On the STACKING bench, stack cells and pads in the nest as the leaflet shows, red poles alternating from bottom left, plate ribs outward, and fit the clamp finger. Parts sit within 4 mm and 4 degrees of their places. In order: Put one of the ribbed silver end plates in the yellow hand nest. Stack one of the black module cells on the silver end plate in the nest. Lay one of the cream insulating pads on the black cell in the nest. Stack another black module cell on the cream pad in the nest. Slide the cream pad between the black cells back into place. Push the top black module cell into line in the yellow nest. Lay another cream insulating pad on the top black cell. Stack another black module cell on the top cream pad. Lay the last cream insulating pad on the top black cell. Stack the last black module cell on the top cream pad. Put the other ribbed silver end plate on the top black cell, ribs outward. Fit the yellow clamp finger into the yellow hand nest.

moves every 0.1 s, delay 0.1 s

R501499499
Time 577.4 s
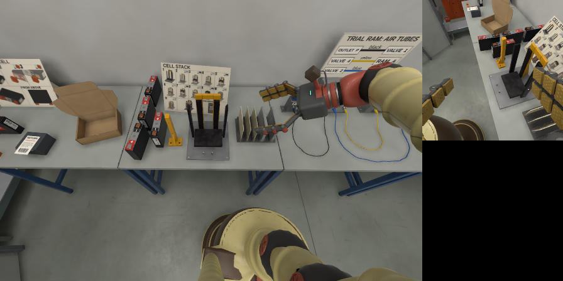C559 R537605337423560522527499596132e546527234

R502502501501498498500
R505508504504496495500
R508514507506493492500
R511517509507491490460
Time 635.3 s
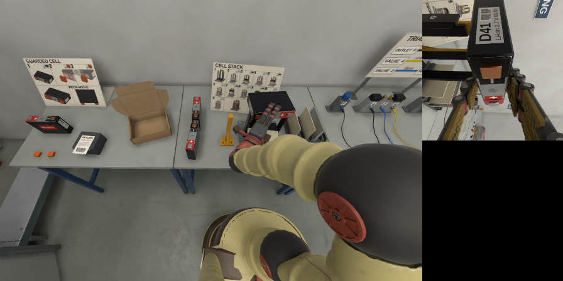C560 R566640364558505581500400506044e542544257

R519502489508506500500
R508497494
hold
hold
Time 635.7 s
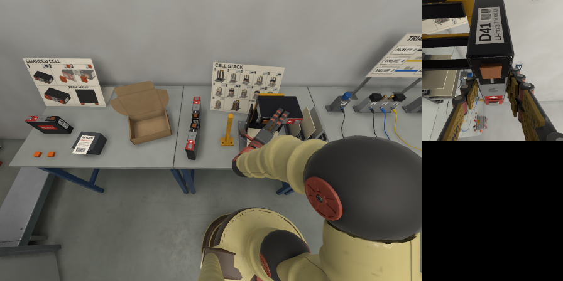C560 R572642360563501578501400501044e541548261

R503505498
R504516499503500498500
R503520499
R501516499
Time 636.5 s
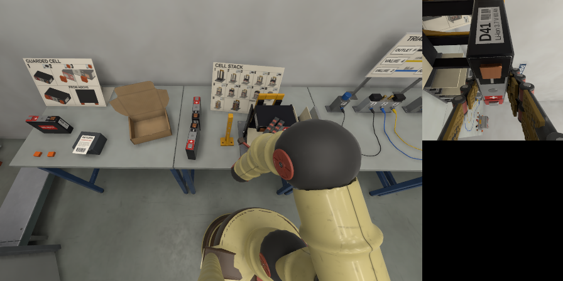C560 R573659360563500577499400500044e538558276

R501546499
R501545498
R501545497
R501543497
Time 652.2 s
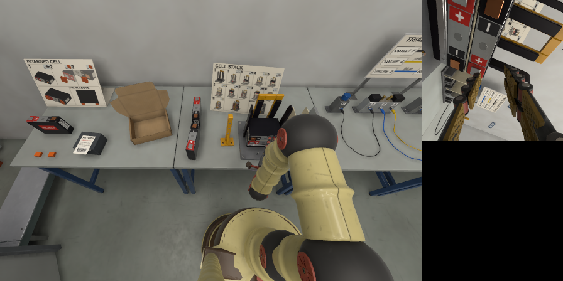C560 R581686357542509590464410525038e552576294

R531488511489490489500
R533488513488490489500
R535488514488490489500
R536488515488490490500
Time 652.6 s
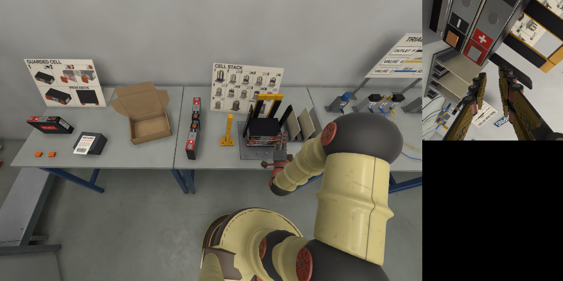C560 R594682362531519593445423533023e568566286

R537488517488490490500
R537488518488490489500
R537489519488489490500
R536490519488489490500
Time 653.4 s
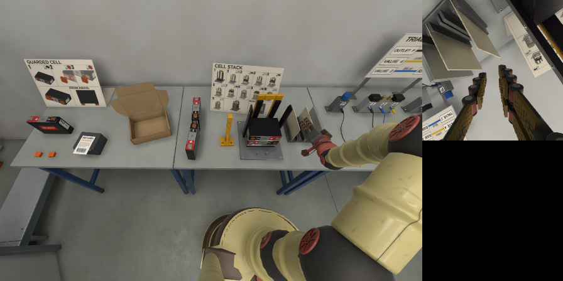C560 R624675378510545589415457531023e582553277

R526497517488489489500
R523499516489489489500
R519501515489489490500
R516503513489488490500
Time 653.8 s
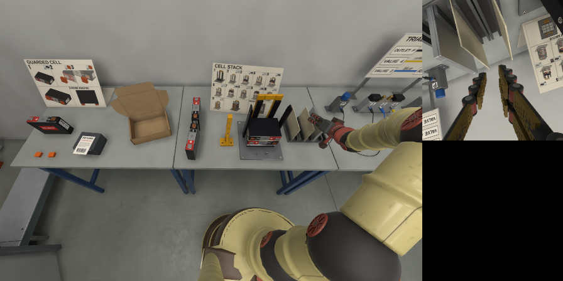C560 R636675385504558581406476522023e588553281

R511505512489488490500
R507506510490489491500
R503506507492491492500
R501506504493493493500
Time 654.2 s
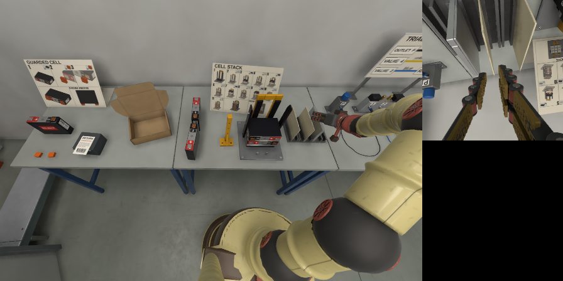C560 R642677390500570571401492508023e592553287

R499503502496496495500
R499499500
hold
hold
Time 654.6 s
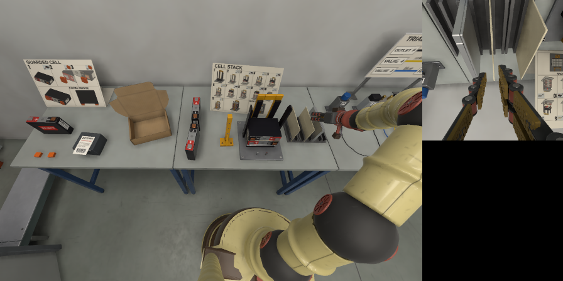C560 R642680392500575566400499502023e593554289

hold
hold
R498499500
R496498500
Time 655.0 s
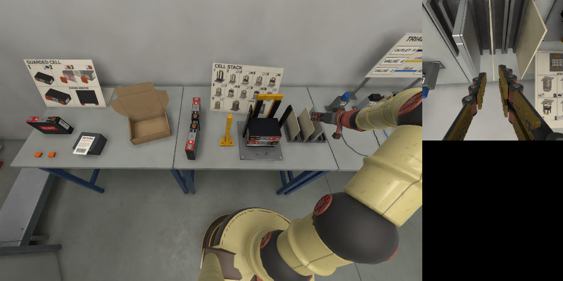C560 R642679392500575566400499502023e593554289

hold
hold
hold
R499507502
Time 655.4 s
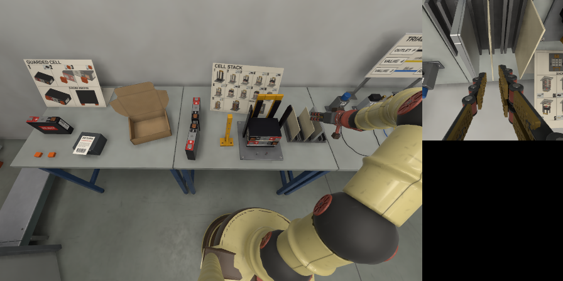C560 R642679392500575566400499502023e592554289

R500516505501499499500
R499523509
R499522511
R499520511
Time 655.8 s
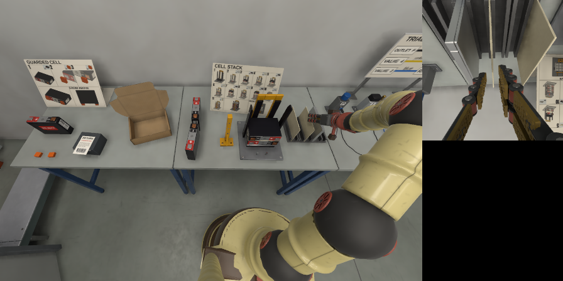C560 R642687395500575567400500501023e595558293

R499516508501500500478
R499511505
R499506503
hold
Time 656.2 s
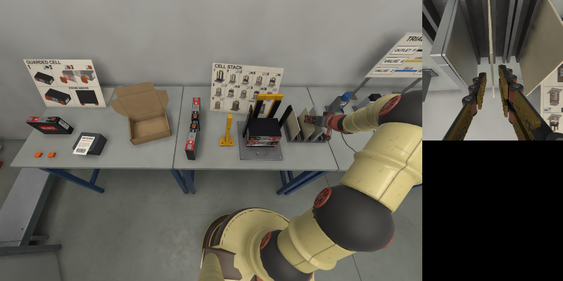C560 R642694399500574567400499501022e597564297

hold
hold
hold
hold
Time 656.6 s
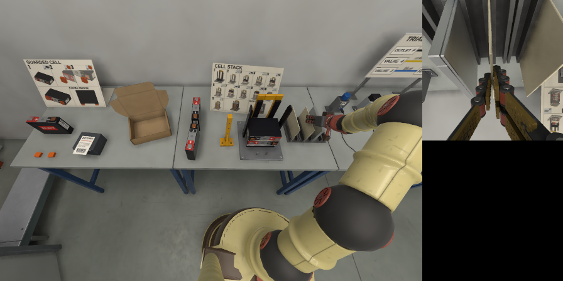C560 R642694399500574567400499501003e597565298

hold
R499488499
R499475499500501500500
R499463500502502502500
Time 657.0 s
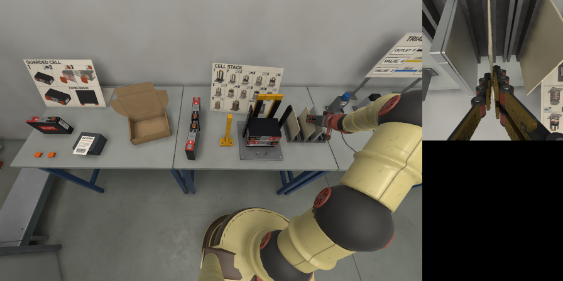C560 R642692399500574567400499501002e597564297

R499459499504504504500
R500458499507508508500
R500457500509510510500
R500458500510510511500
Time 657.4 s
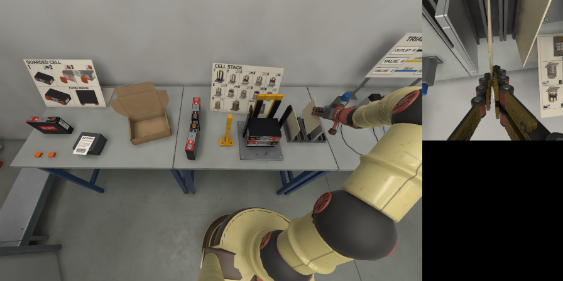C560 R643675399501569573401491509002e593556292

R498459499511510510500
R497462497512511510500
R496464495512511510500
R495465494512510511500
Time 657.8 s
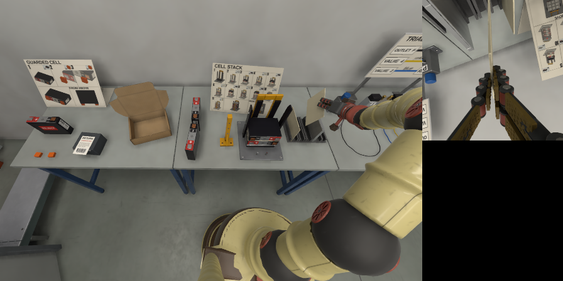C560 R642659399503556583406473522002e589550284

R494466494512509510500
R492469492512509510500
R490471491512510510500
R488474490512510511500
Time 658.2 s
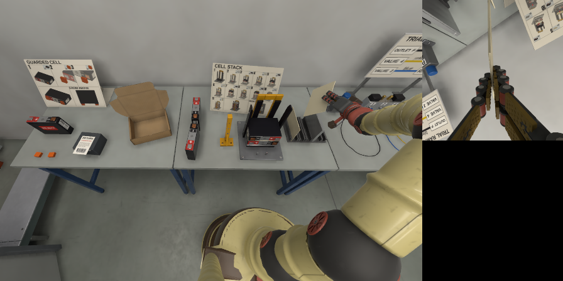C560 R640646396508542590415455528002e583545278

R487476489513509510500e486497489
R486478487513509510500e486498489
R485480486513508510500
R483481486512508510500
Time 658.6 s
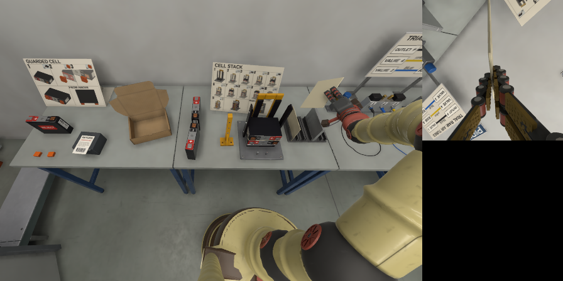C560 R635636391516527595428438530002e577542271

R481485484512509511500
R479488483513509511500
R476491482513508511500
R475494482512508511500
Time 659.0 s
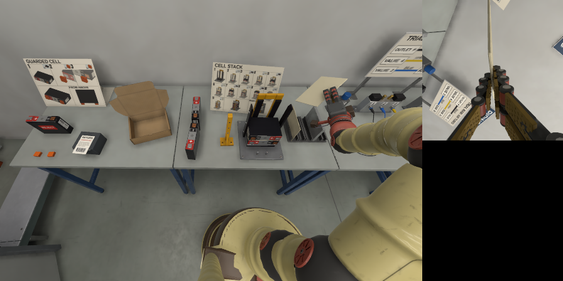C560 R627630385525512596443422525002e570540267

R473497481512509511500
R470500480512509511500
R467503479511509511500
R464507479511509512500
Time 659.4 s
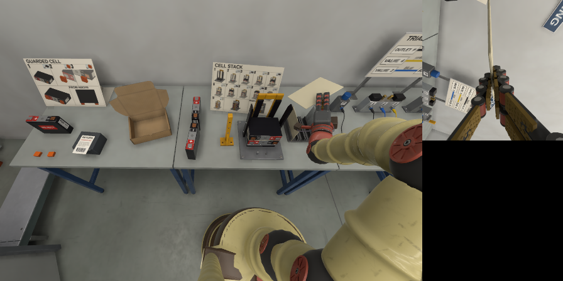C560 R615630377537501593459410517002e564540265

R461511479510509512500
R459514481509509512500
R458517482509509511500
R459519484507509510500
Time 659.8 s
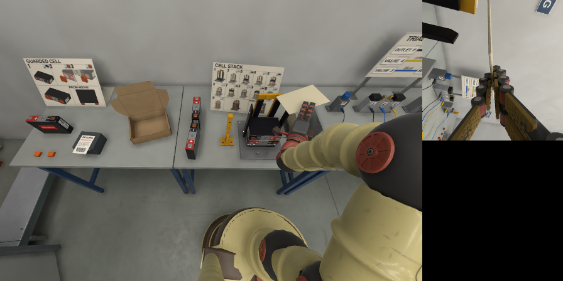C559 R599635369550497586478403509002e556542266

R460521486506508510500
R461521489505508509500
R462521491504508508500
R466520493502507508500
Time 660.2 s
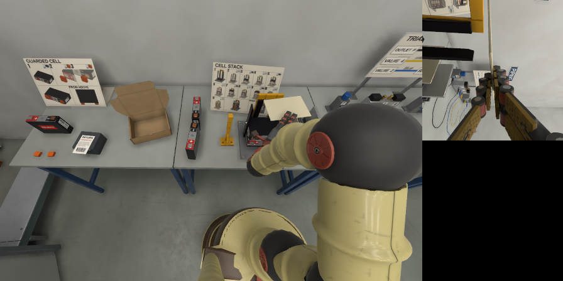C559 R582645363562497578492400503002e546547274

R472517495502506507500
R484510498
hold
R501499500
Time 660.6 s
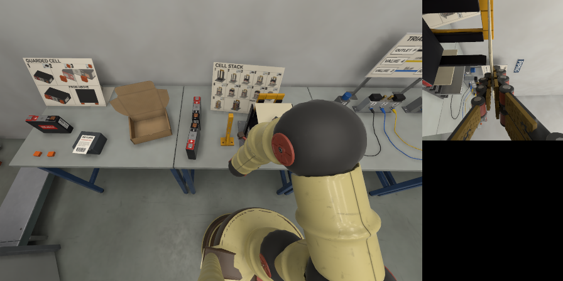C560 R573651361568500574499400501002e536551279

hold
R500498499500500500500
hold
R500501500
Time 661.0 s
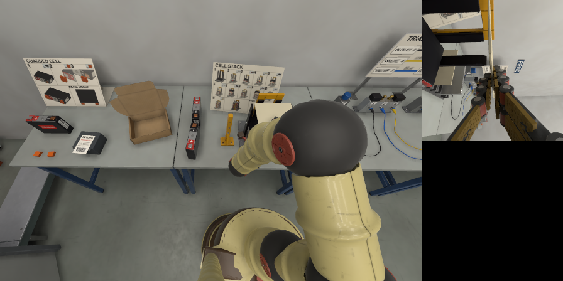C560 R573651361567501574500400501002e536551279

R502506500501501500500
R503510499
R502513499
R501519498
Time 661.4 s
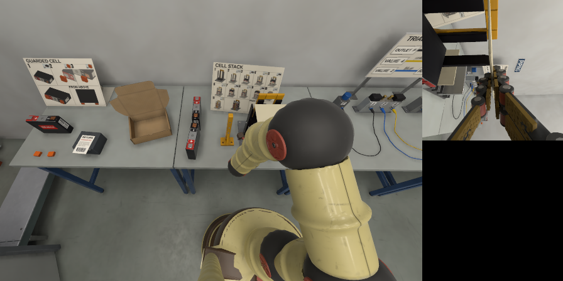C560 R573654361568500573499400501002e535554282

R500525499
R500534499
R501542499
R501547498
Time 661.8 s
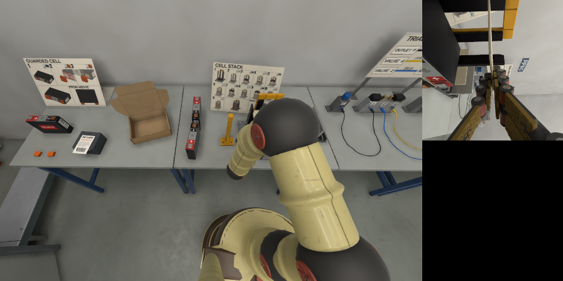C560 R573667362568500573499400501002e532563291

R501547498
R501539498
R501526498499500501500
R501514498
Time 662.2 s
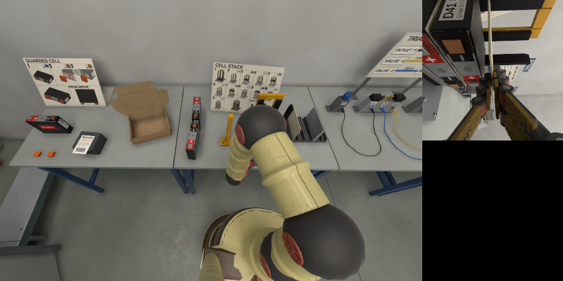C560 R573686361568500573499400500002e528581303

R501506498
R501503498500500500513
hold
hold
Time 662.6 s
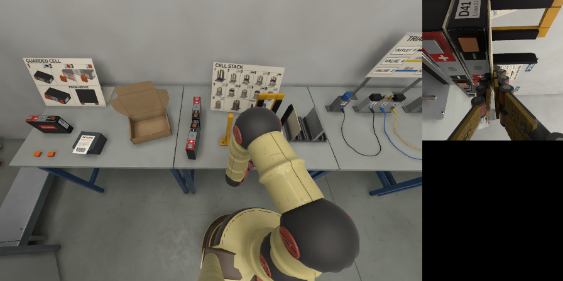C560 R573689361568500573500400501002e527585306

R500499500
hold
hold
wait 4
R503498498
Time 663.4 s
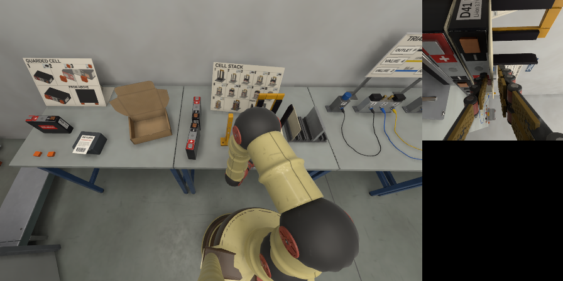C560 R573689361568501573500400501019e527585306

hold
hold
hold
R501499491
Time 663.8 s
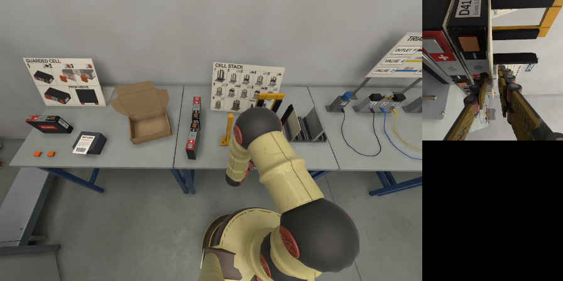C560 R574689361568501573500400501019e528585306

R501499483
R501498477
R501497477
R500493482
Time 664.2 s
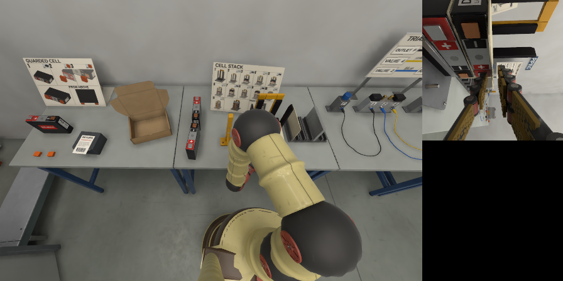C560 R574689354568501573500400501019e526585304

R499488488
R498488497
R499492503
R500496509
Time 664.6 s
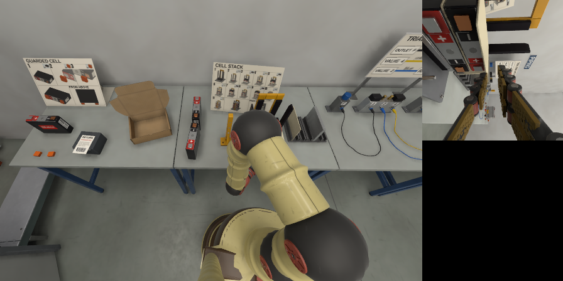C559 R573686351568501573500400501019e525581301

R500499514
R501499517
R501499517
R501498514
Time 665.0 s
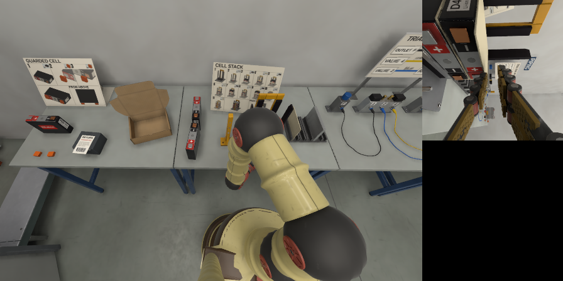C560 R573685357569500573499400501019e527581302

R501498511
R501498507
R500499504
R500499498
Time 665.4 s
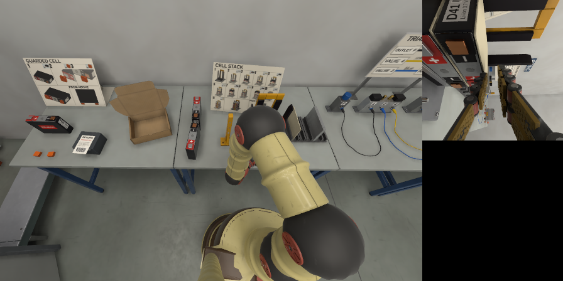C560 R573685362569500573499400501019e528581303

R501498494
R501498493
hold
hold
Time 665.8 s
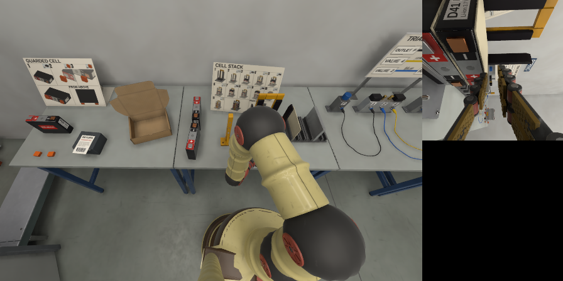C560 R573685361568501573500400501019e528581303

hold
R501498489
R500498477500500501500
R492496466500498504500
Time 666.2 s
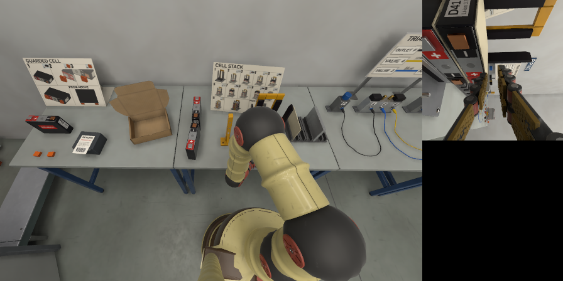C560 R573685358569501573500400501019e527581302

R482493463501497508540
R470489471501498513540
R461487484500499516540
R456485498499500518540
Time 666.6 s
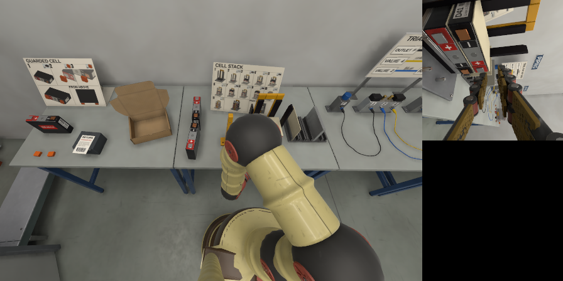C559 R563683345565510575514401501022e521574292

R455485507498500519540
R454485514498501519500
R453485518498501518500
R453485522498501518500
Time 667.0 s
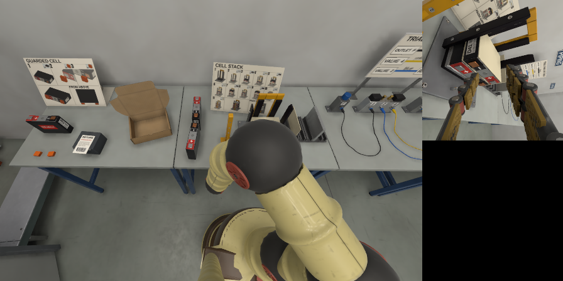C559 R544677349561528575539408503055e519559277

R454486524498501519500
R455487525499501519500
R456488526499501518500
R457489527498501518500
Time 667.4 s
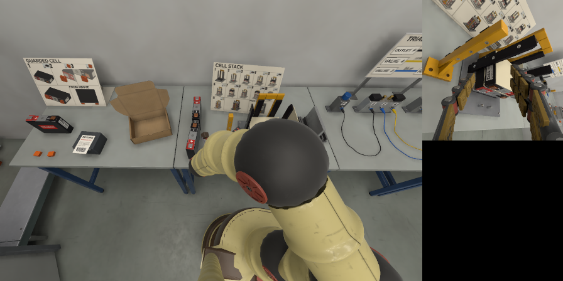C559 R524672359553544573562421503066e521551271

R458489529498501518500
R459491530498501518500
R460492532499501518500
R460494533499501518500
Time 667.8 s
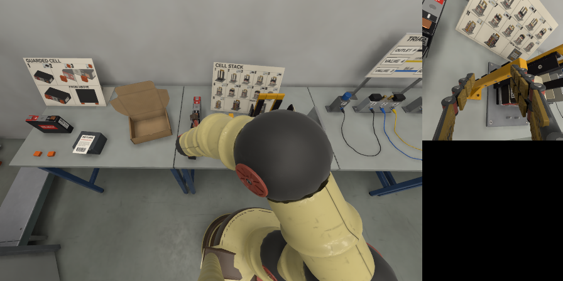C560 R506669372541558570580440503066e521548272

R461495534498501518500
R464498535498501519500
R467501536498501519500
R470505537498501519500
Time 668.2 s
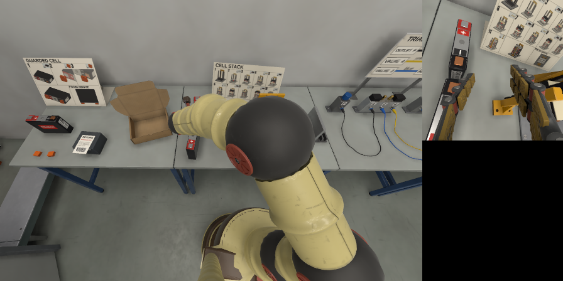C560 R490668387526569567593463502065e519548278

R473508538498501518500
R479514537498502518500
R486519535498502517500
R495521529498501514500
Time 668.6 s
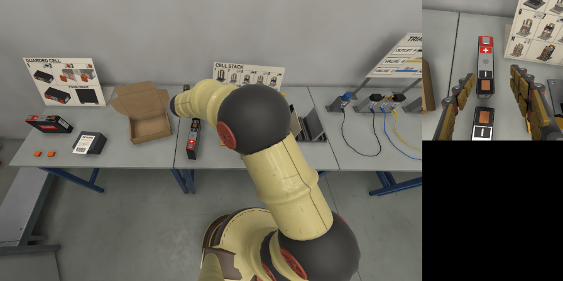C560 R479673403510576564599488500065e517553288

R501520521498501510500
R503512510499501506500
hold
hold
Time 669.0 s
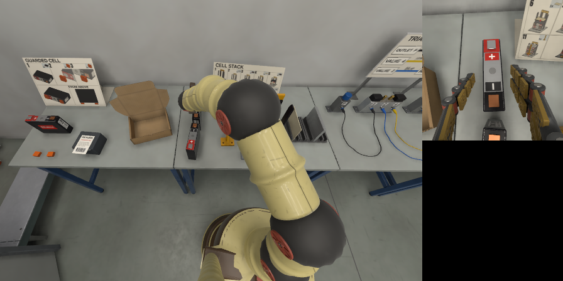C560 R478680411501579562600500498065e517558296

R501498498
R501501500
R502509504501499500500
R502517507
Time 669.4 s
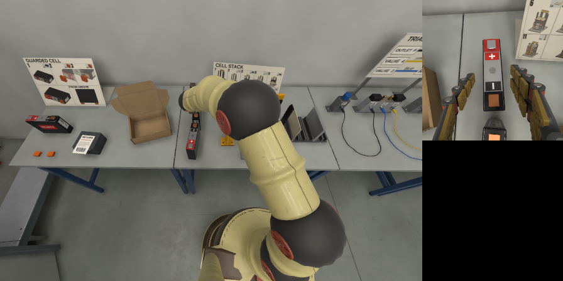C560 R478680412501578562600500499065e517559297

R501523509
R501524511
R502524510
R502520509501500500460
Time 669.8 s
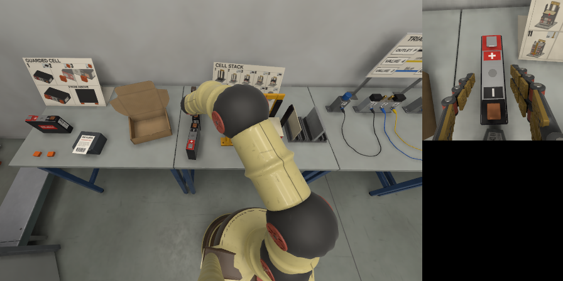C560 R478691416501578562600500499066e515566302

R501513506501499500460
R501508502500499500460
hold
hold
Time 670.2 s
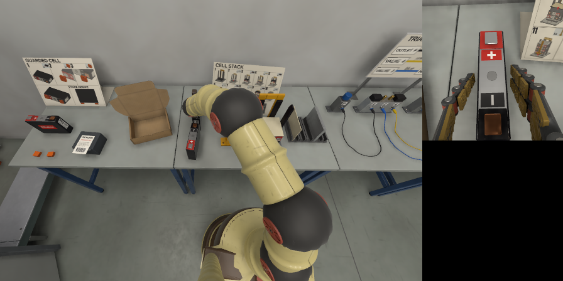C560 R478697419500578563600500500065e514571306

R500498499500500500460
R500498499500500500460
R501498499500500500460
R501498499501500500490
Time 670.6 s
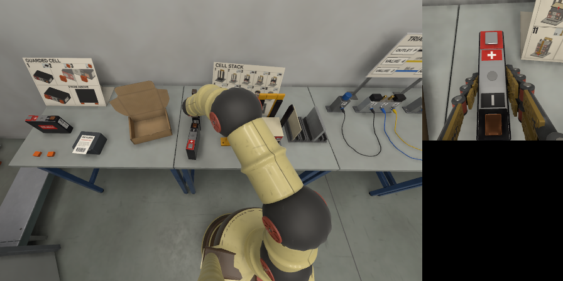C560 R478697419500578562600500500045e514571306

R501498499501500500490
R501498499500500500490
hold
hold
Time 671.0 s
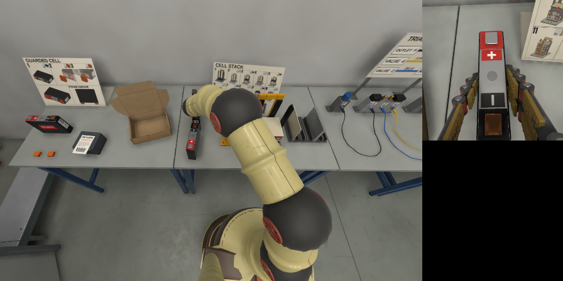C560 R478697419500578563600500500045e514572306

R501487498
R501476498500499499500
R501465498501495495500
R501457498504491491500
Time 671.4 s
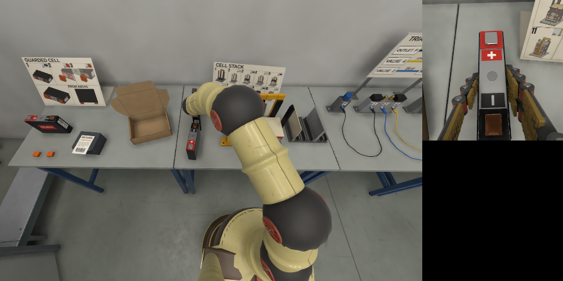C560 R479694417501579561600498501044e515569304

R502454494505488489500
R503457493505487488500
R504462495505487488500
R506466496505488487500
